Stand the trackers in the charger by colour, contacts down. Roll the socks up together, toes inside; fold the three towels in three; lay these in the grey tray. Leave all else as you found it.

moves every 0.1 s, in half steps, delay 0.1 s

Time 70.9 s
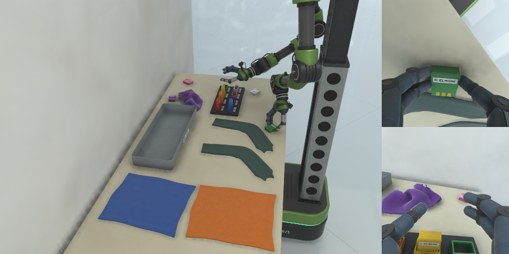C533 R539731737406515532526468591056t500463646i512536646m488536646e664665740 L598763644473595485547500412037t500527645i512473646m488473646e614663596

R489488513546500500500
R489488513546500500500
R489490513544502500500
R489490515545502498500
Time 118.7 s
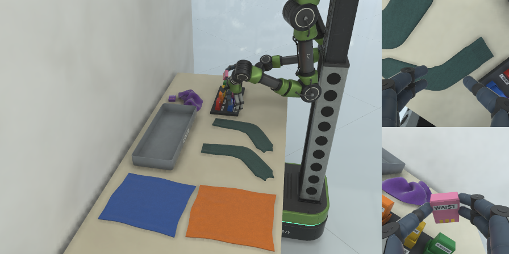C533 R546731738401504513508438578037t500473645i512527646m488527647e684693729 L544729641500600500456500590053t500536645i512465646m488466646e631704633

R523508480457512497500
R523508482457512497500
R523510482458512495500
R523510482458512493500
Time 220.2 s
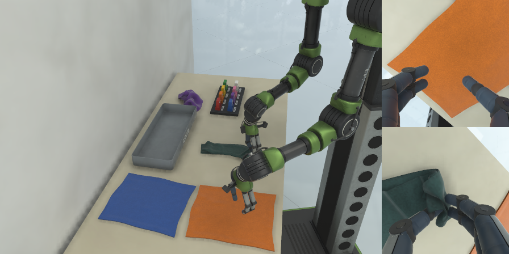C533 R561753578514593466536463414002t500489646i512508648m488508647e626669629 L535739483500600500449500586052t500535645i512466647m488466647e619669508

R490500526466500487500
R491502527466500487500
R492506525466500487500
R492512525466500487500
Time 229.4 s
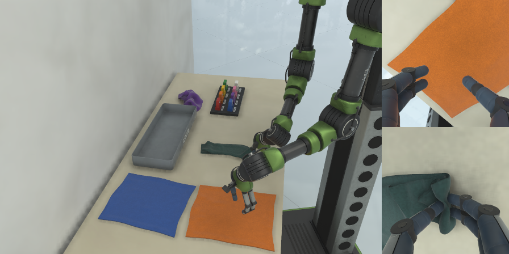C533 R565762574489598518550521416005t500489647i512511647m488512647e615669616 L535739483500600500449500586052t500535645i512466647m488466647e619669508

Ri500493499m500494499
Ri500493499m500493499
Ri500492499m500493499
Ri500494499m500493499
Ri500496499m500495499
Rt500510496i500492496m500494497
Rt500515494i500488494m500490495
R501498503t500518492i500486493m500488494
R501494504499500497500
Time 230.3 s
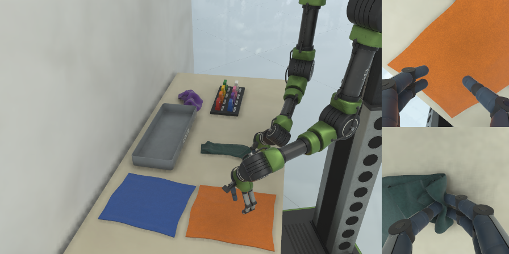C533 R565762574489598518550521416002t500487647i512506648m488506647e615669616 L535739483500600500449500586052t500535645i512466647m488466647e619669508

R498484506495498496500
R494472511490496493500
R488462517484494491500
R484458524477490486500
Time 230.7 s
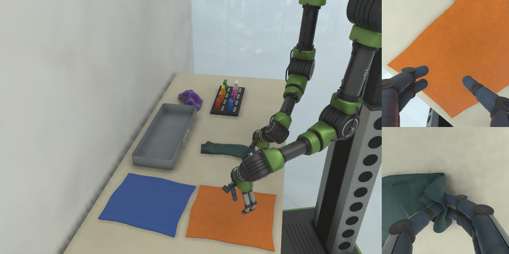C533 R564760575492599515552517416001t500488646i512506648m488506647e616669619 L535739483500600500449500586052t500535645i512466647m488466647e619669508

R481462527474488483500
R478468529472486483500
R476476528472486483500
R474482527473486481500
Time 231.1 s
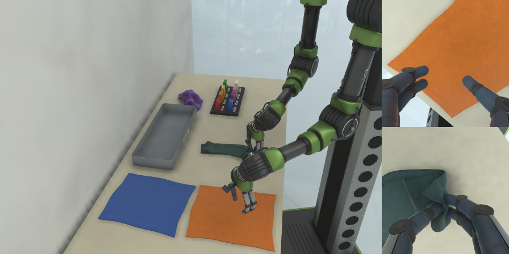C533 R561754579501600500558499418001t500488646i512506648m488506647e621669627 L535739483500600500449500586052t500535645i512466647m488466647e619669508

R474486527473486481500
R474488527473484481500
R476492528473484479500
R476496528473484479500
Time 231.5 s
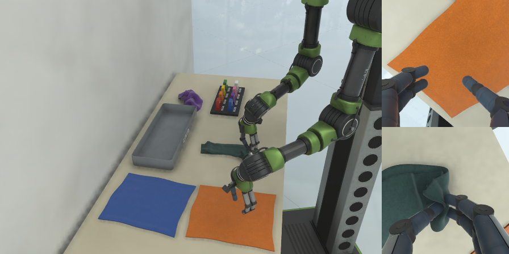C533 R557752583514598485563479425000t500489646i512506648m488506647e625669630 L535739483500600500449500586052t500535645i512466647m488466647e619669508

R474498527475486479500
R474502527476486477500
R474504527476486477500
R472506527476486476500
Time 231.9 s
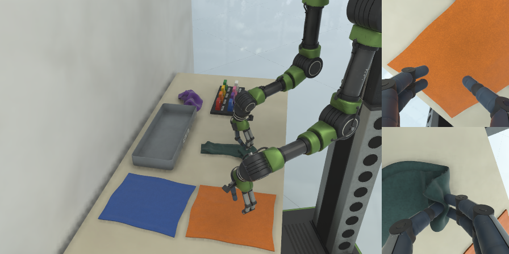C533 R553752587528592473565461435000t500489646i512506648m488506647e625669627 L535739483500600500449500586052t500535645i512466647m488466647e619669508

R474510527476486476500
R475514526476486476500
R477516526479486474500
R477520524479488474500
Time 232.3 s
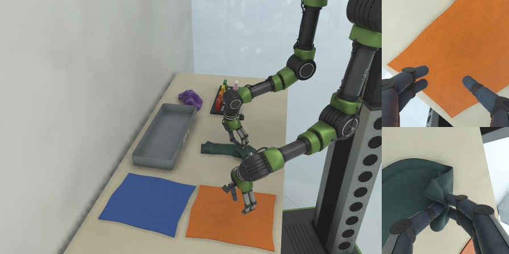C533 R549753591544582463563443447000t500490645i512506648m488506647e616669623 L535739483500600500449500586052t500535645i512466647m488466647e619669508

R481520521481490475500
R486522517482492477500
R489518513487494483500t500514494
R495512509491496489500
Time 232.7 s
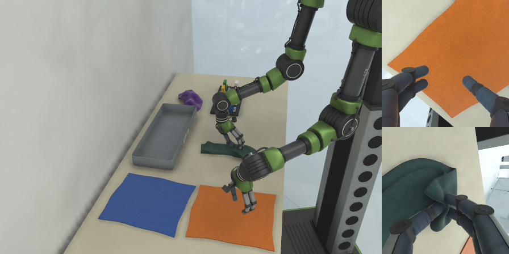C533 R546757594557571458556429457000t500490645i512506648m488506647e603668622 L535739483500600500449500586052t500535645i512466647m488466647e619669508

R498506506
hold
hold
hold
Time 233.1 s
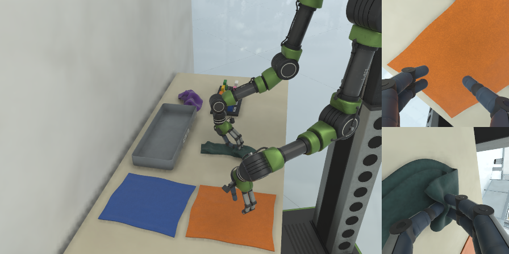C533 R546758595560567456554426460000t500490645i512506648m488506647e598667621 L535739483500600500449500586052t500535645i512466647m488466647e619669508

R501502504498500499500
R502502507t500509496i500492496m500494496
R503504509t500499499i500503498m500504499
R505502510t500493500i500509498m500510499
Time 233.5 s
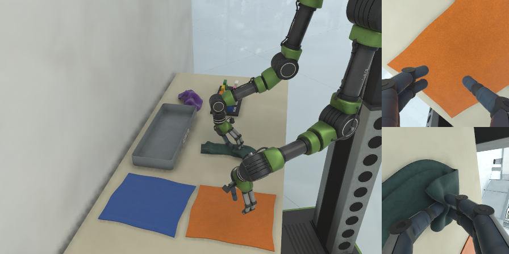C533 R546758595560567456554425461000t500490645i512507648m488507647e597667622 L535739483500600500449500586052t500535645i512466647m488466647e619669508

Rt500492501i500510499m500510500
Rt500492501i500509500m500509500
Rt500497500i500504500m500504500
R502500501
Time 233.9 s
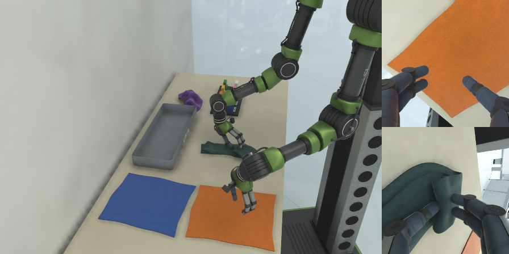C533 R546759596560567456554425461019t500481646i512517647m488517647e598667622 L535739483500600500449500586052t500535645i512466647m488466647e619669508

Ri500499500
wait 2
R499498504
R493496508502500501500
R484492516504500506500
R479488520509500511500
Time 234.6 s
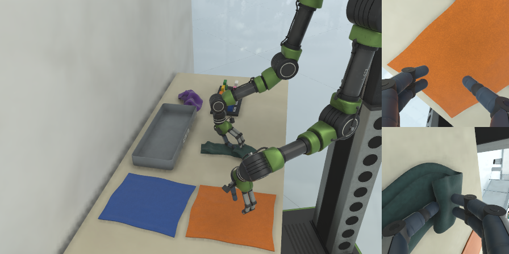C533 R546759597560567456554426461019t500482645i512517646m488517646e597667622 L535739483500600500449500586052t500535645i512466647m488466647e619669508

R482480517513500519500
R488474511517502524500
R496470505521502528500
R502470501522502530500
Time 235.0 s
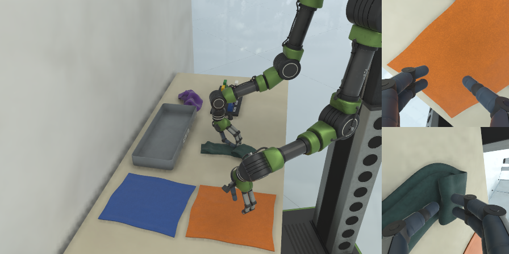C533 R542756600554574461560433456019t500482645i512517646m488517646e602668622 L535739483500600500449500586052t500535645i512466647m488466647e619669508

R507474498522502530500
R508478496522504530500
R511482493522504530500
R514486490522504530500
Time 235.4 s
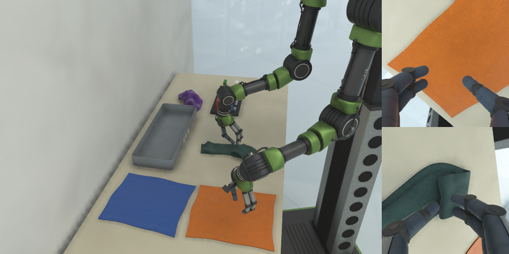C533 R542752600540587470569450448019t500482645i512517646m488517646e613669623 L535739483500600500449500586052t500535645i512466647m488466647e619669508

R519488485522504528500
R525490481522506528500
R526492479519506525500
R523494480515506519500
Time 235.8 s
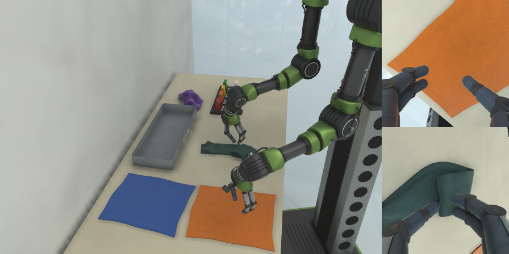C533 R544750598524595482574470440019t500482645i512517646m488517646e623669625 L535739483500600500449500586052t500535645i512466647m488466647e619669508

R517498487510504514500
R511498491508502509500
hold
R505498497501500503500
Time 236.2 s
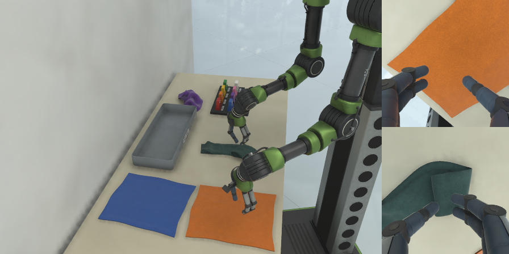C533 R547750595514598488575482437019t500482645i512517646m488517646e627669628 L535739483500600500449500586052t500535645i512466647m488466647e619669508

R503500499
hold
hold
hold
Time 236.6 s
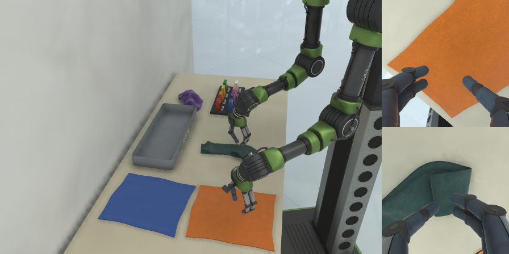C533 R547750595513599489575483436019t500482645i512517646m488517646e627669628 L535739483500600500449500586052t500535645i512466647m488466647e619669508

R502498501 L502498501
Re502506501 Le500506500
Re504514501 L502496501e502514501
R502498501e504522501 Le504524501
Re506530502 Le504530501
Re505536504 Le504538501
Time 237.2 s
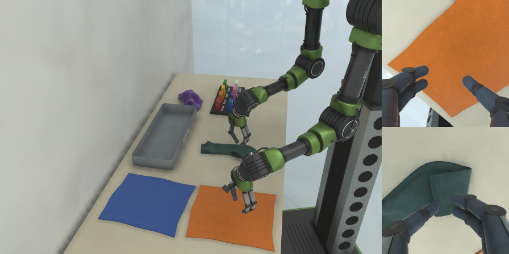C533 R547750595513599489575483436019t500482645i512517646m488517646e628671629 L535738483500600500449500586052t500535645i512466647m488466647e619670508

Re507542504 Le502544501
Re507548504 Le502550501
Re507552504 Le502552501
Re506554502 Le500554500
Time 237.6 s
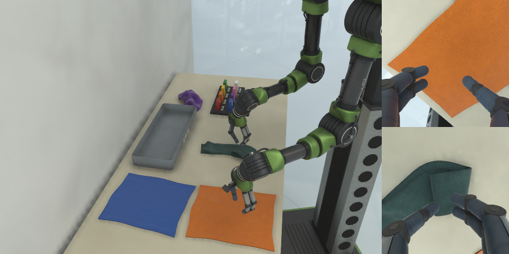C533 R547750595513599489575483436019t500482645i512517646m488517646e629677629 L535738483500600500449500586052t500535645i512466647m488466647e620677509

Re504554501 Le498554499
Re502554501 Le496554499
Re500552500 Le496552499
Re500550500 Le494548498
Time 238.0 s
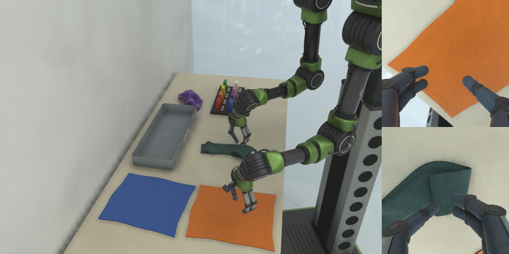C533 R547750595513599489575483436019t500482645i512517646m488517646e630686630 L535738483500600500449500586052t500535645i512466647m488466647e620686509

Re498544499 L502500501e494542498
Re498538499 Le494536498
R502500501e498530499 Le496528499
Re498522499 L502500501
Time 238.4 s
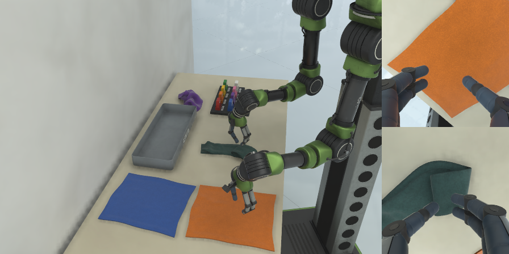C533 R547750595513599489575483436019t500482645i512517646m488517646e630693630 L535738483500600500449500586052t500535645i512466647m488466647e620693508

hold
hold
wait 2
R504500499501502503500t500493500i500507500m500507500
R509500497506502506500
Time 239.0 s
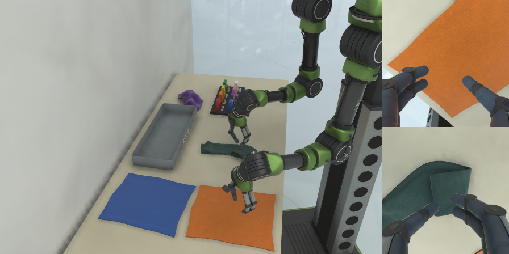C533 R547750595513599489575483436019t500482645i512517646m488517646e630696630 L535738483500600500449500586052t500535645i512466647m488466647e619696508

R516500490510504514500
R523502486515506519500t500498500
R531504481520508523500
R537506476523508526500
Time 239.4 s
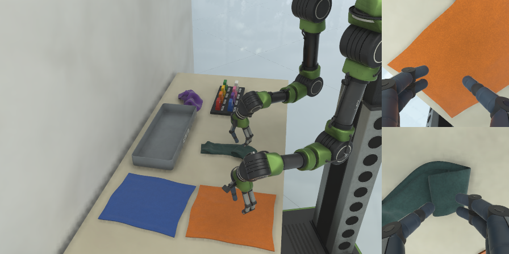C533 R549750593507600494575491434032t500475645i512523646m488524646e631696632 L535739483500600500449500586052t500535645i512466647m488466647e619696508

R540514473527508528500
R540522473525508527500
R535532478520508521500
R527538481514506515500
